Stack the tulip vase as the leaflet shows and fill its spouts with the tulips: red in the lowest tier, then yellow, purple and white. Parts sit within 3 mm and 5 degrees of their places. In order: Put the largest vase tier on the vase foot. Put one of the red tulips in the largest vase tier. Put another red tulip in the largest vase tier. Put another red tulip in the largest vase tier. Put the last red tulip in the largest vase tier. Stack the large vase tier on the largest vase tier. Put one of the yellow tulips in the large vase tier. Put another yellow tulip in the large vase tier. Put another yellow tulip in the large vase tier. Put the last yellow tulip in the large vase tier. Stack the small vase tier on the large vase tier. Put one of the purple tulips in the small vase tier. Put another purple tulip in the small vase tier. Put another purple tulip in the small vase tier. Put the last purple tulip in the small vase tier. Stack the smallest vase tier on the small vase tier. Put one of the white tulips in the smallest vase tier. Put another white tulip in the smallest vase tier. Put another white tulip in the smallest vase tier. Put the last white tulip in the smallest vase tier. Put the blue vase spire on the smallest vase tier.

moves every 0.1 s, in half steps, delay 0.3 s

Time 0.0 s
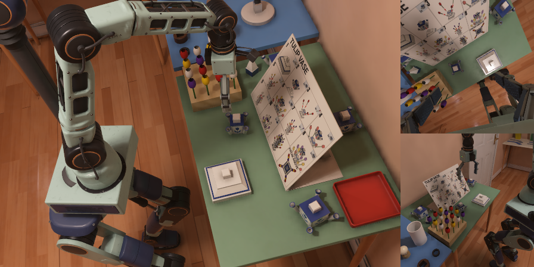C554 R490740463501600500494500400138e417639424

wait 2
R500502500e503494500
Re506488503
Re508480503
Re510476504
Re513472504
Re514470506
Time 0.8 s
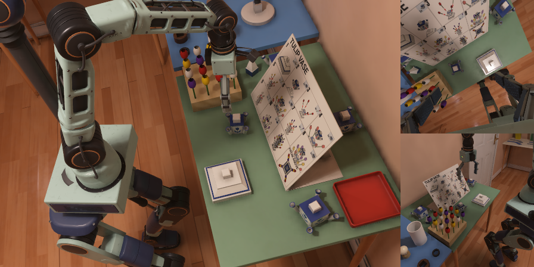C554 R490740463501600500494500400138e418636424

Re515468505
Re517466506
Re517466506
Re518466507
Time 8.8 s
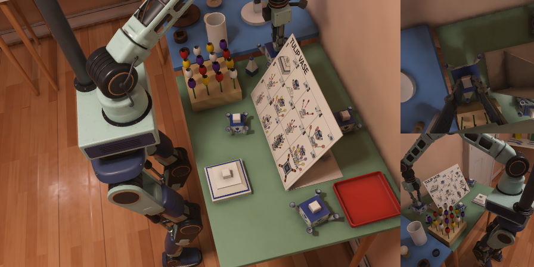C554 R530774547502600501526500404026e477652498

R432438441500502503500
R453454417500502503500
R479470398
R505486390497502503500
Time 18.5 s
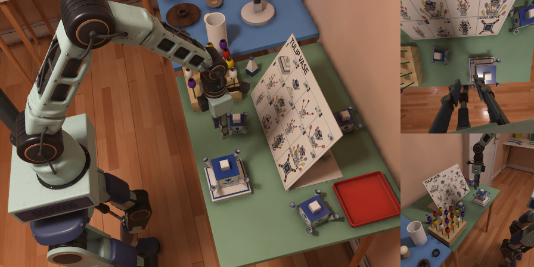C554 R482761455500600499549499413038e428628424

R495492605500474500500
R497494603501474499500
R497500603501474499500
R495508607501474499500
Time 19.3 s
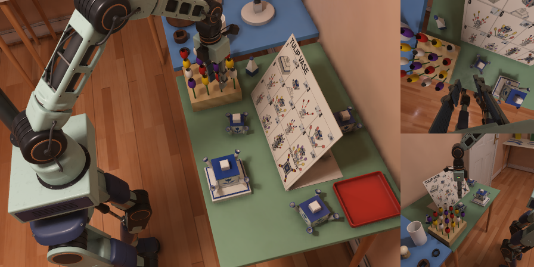C554 R480760500501600500578499437038e432640445

R499520531
R501510513
hold
hold
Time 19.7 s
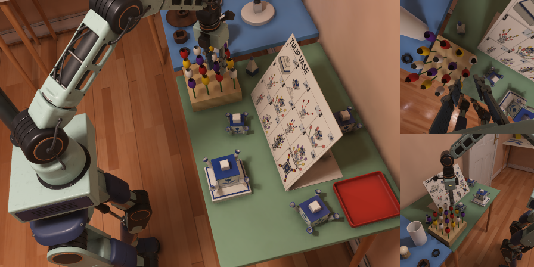C554 R479765513501600500584499446038e434649453

hold
hold
hold
R503514497503500500500
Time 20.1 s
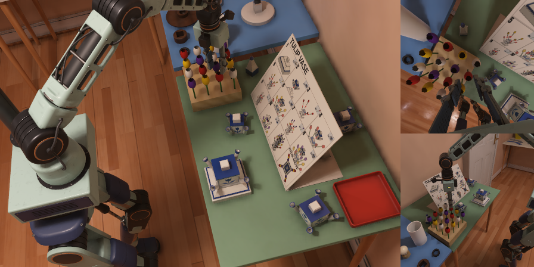C554 R479766514502600500584499446038e434649453

R504532493
R504550493503500500500
R504556499
R501540501
R501518501
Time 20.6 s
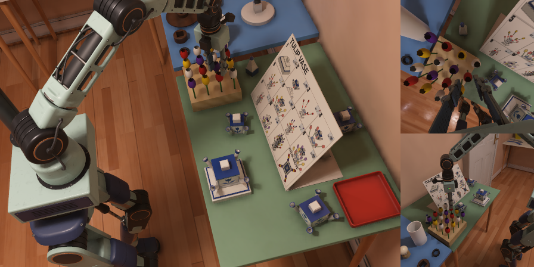C554 R480770513502600502584499446038e436652453

hold
hold
R500500500500500500484
hold
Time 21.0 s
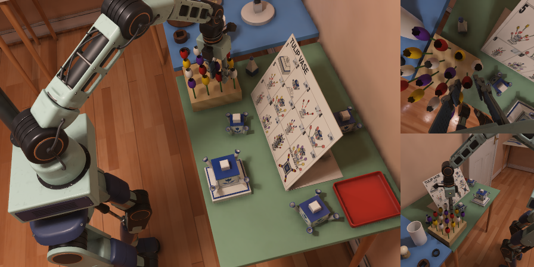C554 R480777513502600502584500446038e437655455

hold
hold
hold
hold
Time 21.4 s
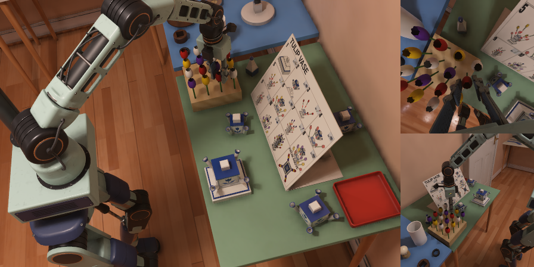C554 R480778513502600502584500446027e437655455

R500496500
R500484500
R500466500
R500442500
R499424496
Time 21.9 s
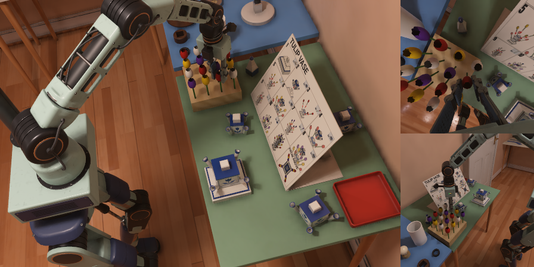C554 R480775513502600502584500446027e437654454

R495418477503504500500
R489426457506508500500
R487436432511514500500
R482446412514516500500
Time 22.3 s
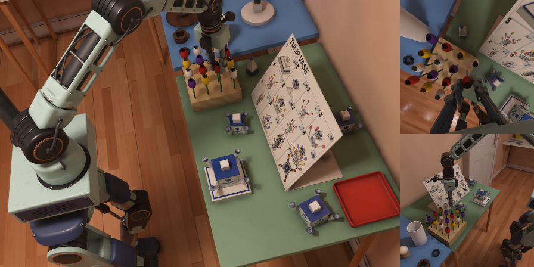C554 R479759510503600504583500445027e433645449

R481458399516518499500
R481468396516518499500
R479478395516518499500
R479486395514518500500
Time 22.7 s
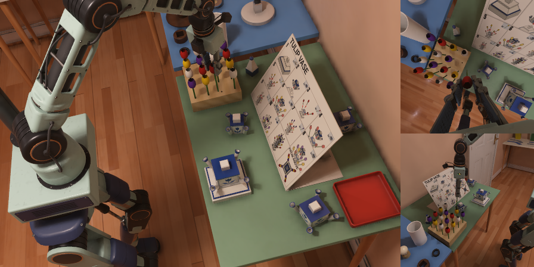C554 R476749490506599515576505435027e425628432

R479494392514520500500
R478498391516518499500
R478500394516518499500
R478500394516518499500
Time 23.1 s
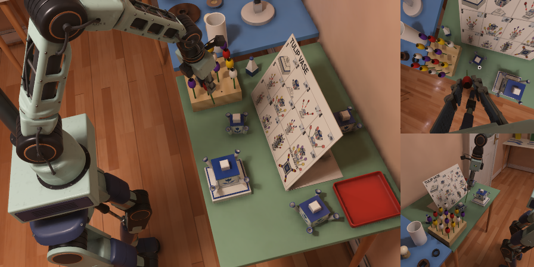C554 R471746467510596526566513426027e414618414

R479496395516516499500
R479494395516516499500
R479494395516518499500
R478496394516518499500
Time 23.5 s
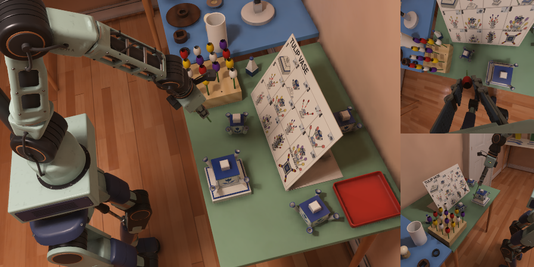C554 R467745447515593534558520421027e404613400

R478500391514518497500e468498458
R481508394514518497500e481504449
R484520394516520499500
R485530392516520499500
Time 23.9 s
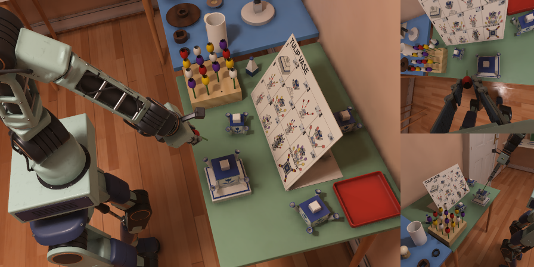C554 R461745421523587544546530416027e396611391

R488542398516518499500
R492550408513516499500
R500556428510512499500
R505552456504508499500
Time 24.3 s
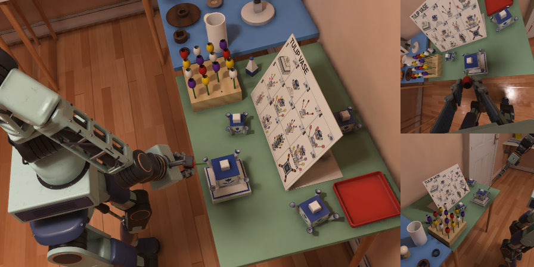C554 R458751401530581550536539415027e396617372

R506536480500506500500
R503514494
hold
R500500500
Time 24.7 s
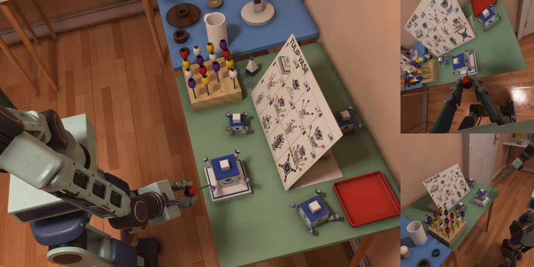C554 R459761390534578552530544415027e398626355

hold
hold
hold
R504512504
R508524509
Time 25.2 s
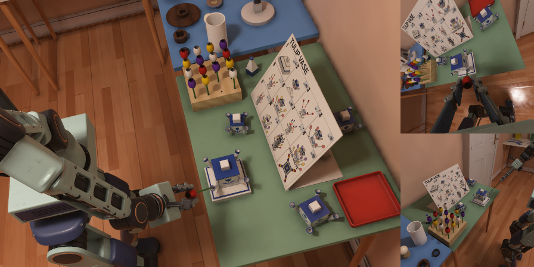C554 R459761390534579552530543415027e398627355

R512530513
R512530519
R512530521
R514530520
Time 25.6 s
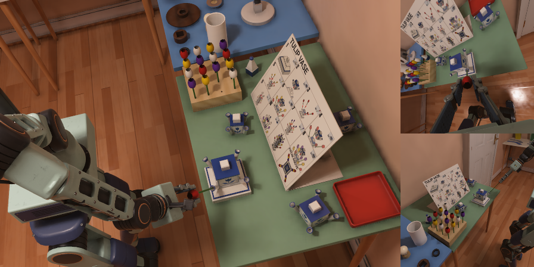C554 R460766392534578552530543415027e401631351

R510520513
R504510507
hold
hold
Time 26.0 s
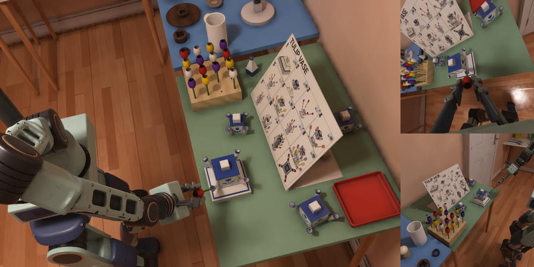C554 R463772396534578552530543415027e404637344

hold
R501500501
hold
hold
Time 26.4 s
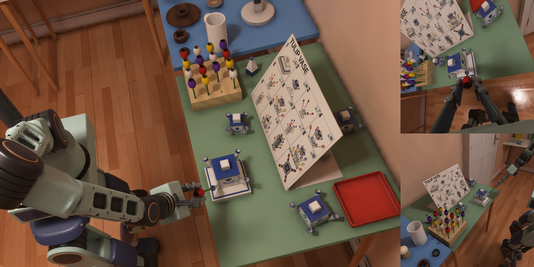C554 R463772396534578552530543415027e404638344

R500502500
R500500500
hold
hold
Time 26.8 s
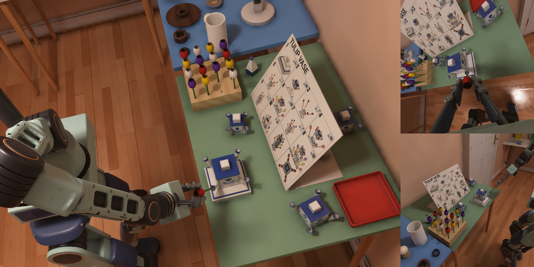C554 R463772396534578552530543415027e404638344

hold
R500500500500500500516
hold
hold
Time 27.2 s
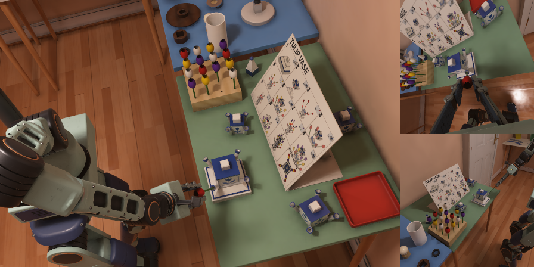C554 R463772396534579552530543415027e404638344

hold
R500498497
R496490493
R490478487
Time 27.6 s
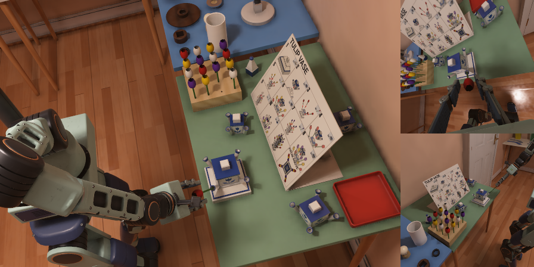C554 R463772396534579552530543415043e404637344

R483462480
R482446484497496500500
R487430512494492500500
R493426545492488500495
